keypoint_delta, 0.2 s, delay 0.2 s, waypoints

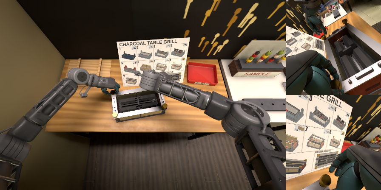R 96 674 368, 2 100 2, 72 -3 69, 38, tips 15 21 124, 24 73 126, 6 73 125, -10 41 66. L -177 695 327, 2 100 0, -97 2 -25, 22, tips 22 -28 124, 25 -66 126, 5 -64 125, -11 -44 55. Base. Head 1 66. Camera 824, 0 91 41, 100 0 0

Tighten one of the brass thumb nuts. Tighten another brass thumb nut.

R519480413516501482479501517t500500500i500500500m500501499r500500500 L503475485484500495517500504t494507500i499492500m501490501r500502506 B500500500 E500500
